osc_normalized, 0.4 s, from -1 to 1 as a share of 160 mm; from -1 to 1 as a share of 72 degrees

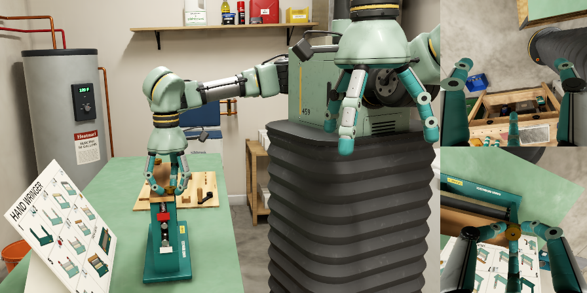R 476 -55 233, 0 0 -100, 50 86 0, 30, tips 0 -23 146, 20 12 147, -20 11 146. L 317 413 426, 0 0 -100, 0 -100 0, 142, tips 0 82 147, 71 -41 147, -71 -41 147. Base. Camera 712 841 539, -37 -90 -22, -92 39 -3

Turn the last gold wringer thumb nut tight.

[0.002, -0.001, -0.001, -0.001, 0.001, 0.272, 0.53, 0.000, -0.005, 0.007, 0.000, 0.000, 0.000, -0.007, -0.001, 0.007, 0.000, 0.000, 0.000, 0.000, 0.000, 0.000, -1.00, 0.000, 0.000, 0.000, 0.000, 0.000, 0.000, 0.000, 0.000, 0.000, 0.000, 0.000, 0.000]
